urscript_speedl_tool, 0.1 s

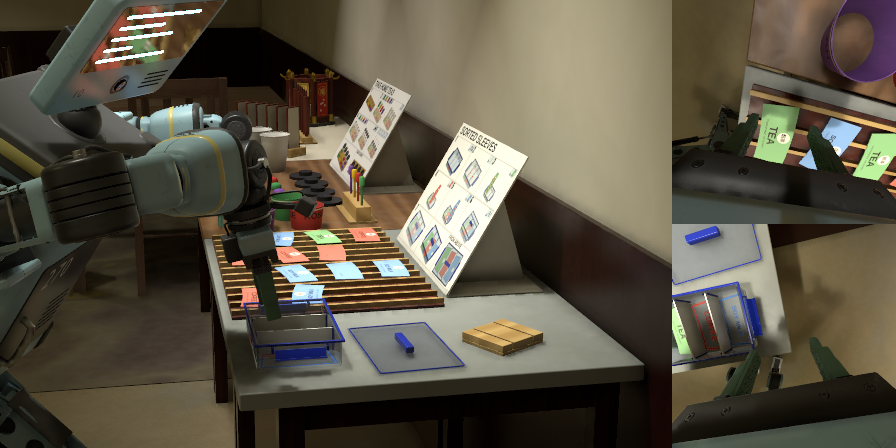R -100 489 1461, 19 98 2, 21 -2 -98, 68. L -220 571 2285, 0 100 -1, 98 0 21, 68. Base. Camera 625, 0 25 97, 100 0 0

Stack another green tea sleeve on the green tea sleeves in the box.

speedl(in_tool([0.000, 0.000, 0.000, 0.00, 0.00, 0.00]), a=5) # right
rq_move(97) # right
speedl(in_tool([0.000, 0.000, 0.000, 0.00, 0.00, 0.00]), a=5) # left
rq_move(97) # left
set_base([0.000, 0.000, 0.00])
